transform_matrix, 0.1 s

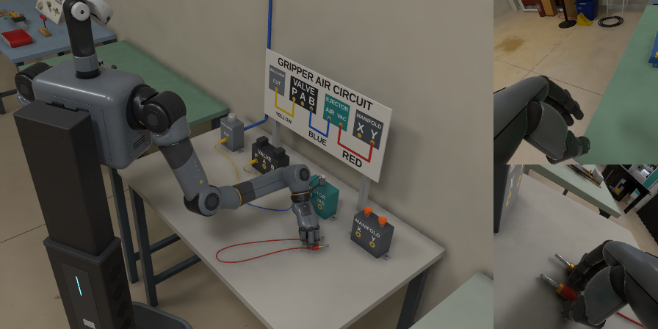R 280 -612 866, 3 -3 -100, -80 -60 0, 26, tips 17 25 123, 25 68 124, 6 68 124, -13 40 67. L 470 356 1039, 41 2 -91, 36 -92 14, 26, tips 17 -26 123, 25 -68 125, 6 -69 124, -13 -40 67. Base. Camera -956 -920 2059, 75 33 -58, 41 -91 1
right matrix: 0.597 -0.802 0.026 0.280 -0.801 -0.597 -0.028 -0.612 0.038 -0.005 -0.999 0.866; gripper: 0.026; thumb: 0.017 0.025 0.123; index: 0.025 0.068 0.124; middle: 0.006 0.068 0.124; ring: -0.013 0.040 0.067
left matrix: 0.842 0.356 0.406 0.470 0.380 -0.925 0.021 0.356 0.383 0.136 -0.914 1.039; gripper: 0.026; thumb: 0.017 -0.026 0.123; index: 0.025 -0.068 0.125; middle: 0.006 -0.069 0.124; ring: -0.013 -0.040 0.067
base: 0.000 0.000 0.000

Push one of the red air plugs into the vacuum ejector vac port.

right matrix: 0.597 -0.802 0.029 0.280 -0.802 -0.598 -0.022 -0.612 0.035 -0.010 -0.999 0.863; gripper: 0.019; thumb: 0.017 0.032 0.122; index: 0.025 0.066 0.124; middle: 0.006 0.065 0.123; ring: -0.013 0.040 0.065
left matrix: 0.842 0.356 0.405 0.470 0.380 -0.925 0.023 0.355 0.383 0.135 -0.914 1.039; thumb: 0.017 -0.025 0.123
